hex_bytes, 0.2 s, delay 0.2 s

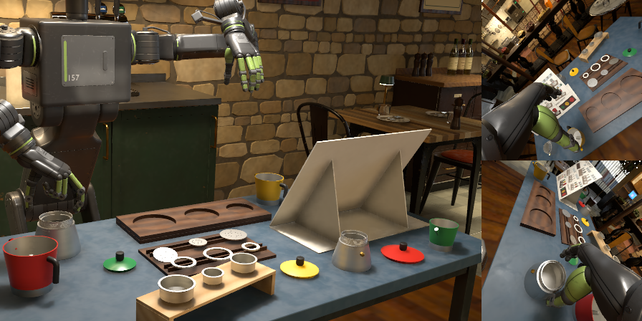R -388 457 1249, 0 100 1, 99 0 15, 86, tips 15 -3 124, 24 97 126, 6 98 125, -10 40 66, -21 39 59. L 2 215 1619, 0 100 1, -48 -1 88, 96, tips 15 12 123, 21 -106 124, 4 -106 125, -13 -107 122, -28 -104 102. Base. Camera 567, 2 26 97, 100 -6 0

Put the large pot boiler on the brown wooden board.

81181882B8008008001C4800800800800800800800800800800800800800800800800800800800800800000800800800800800800800800800800800800800800800800800800
